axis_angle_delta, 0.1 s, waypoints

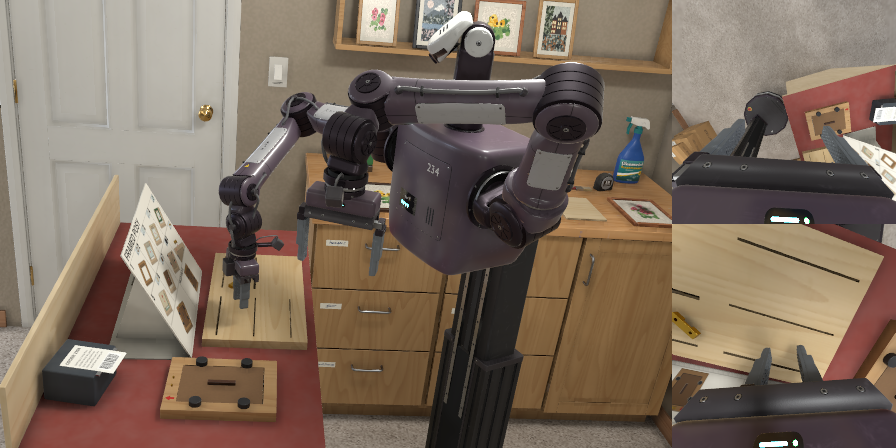R 355 -371 76, 0 0 -100, 5 100 0, 36. L 423 181 470, 0 0 -100, 70 -71 0, 110. Base. Camera 985 1108 1020, -47 -78 -41, -88 47 9

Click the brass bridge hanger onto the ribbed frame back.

right position: -4.4 -13.5 -0.7; rotation: -0.01 0.00 1.00 26.4
left position: 0.0 0.0 0.0
base: 0.0 0.0 0.0
